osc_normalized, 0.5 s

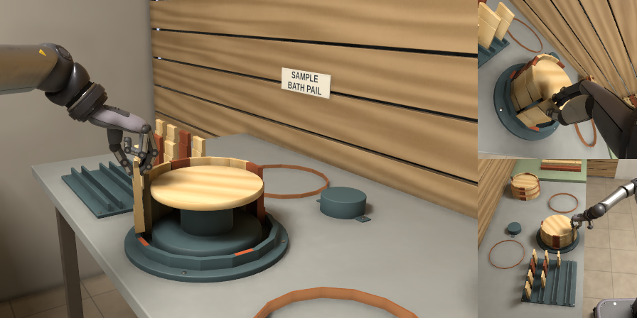R 407 -315 133, 9 -4 -100, 89 -45 10, 4, tips 13 31 104, 20 48 105, 5 48 105, -8 36 47. Base. Camera 50 -1004 380, 61 73 -29, 77 -64 0

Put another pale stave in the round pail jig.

[0.051, -0.010, -0.017, 0.002, 0.002, -0.014, 1.00, 0.000, 0.000, 0.000, 0.000, 0.000, 0.000, 0.000, 0.000, 0.000, 0.000, 0.000, 0.000, 0.000, 0.000, 0.000]
